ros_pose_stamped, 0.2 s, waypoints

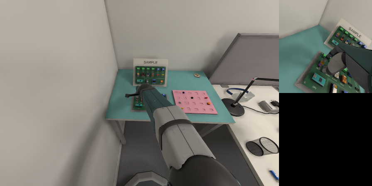R -20 672 61, -18 3 -98, 15 99 0, 10, tips 15 29 124, 15 66 126, 6 43 74. Base. Head 83 49. Camera -51 251 604, 7 65 -76, 99 -11 0
pose: {position: {x: -0.0204, y: 0.6715, z: 0.0605}, orientation: {x: -0.074, y: -0.993, z: -0.009, w: 0.090}}
gripper: {position: 0.0099}
thumb: {thumb_x: 0.0151, thumb_y: 0.0294, thumb_z: 0.1242}
index: {index_x: 0.0150, index_y: 0.0656, index_z: 0.1261}
middle: {middle_x: 0.0063, middle_y: 0.0431, middle_z: 0.0743}
base: {forward: 0.0000, left: 0.0000, turn_left: 0.000}
head: {pan: 1.456, tilt: 0.861}

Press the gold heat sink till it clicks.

pose: {position: {x: -0.0215, y: 0.6718, z: 0.0683}, orientation: {x: -0.074, y: -0.993, z: -0.006, w: 0.091}}
gripper: {position: 0.0100}
thumb: {thumb_x: 0.0150, thumb_y: 0.0288, thumb_z: 0.1247}
index: {index_x: 0.0150, index_y: 0.0646, index_z: 0.1260}
middle: {middle_x: 0.0063, middle_y: 0.0431, middle_z: 0.0744}
base: {forward: -0.0005, left: 0.0000, turn_left: 0.000}
head: {pan: 1.458, tilt: 0.862}
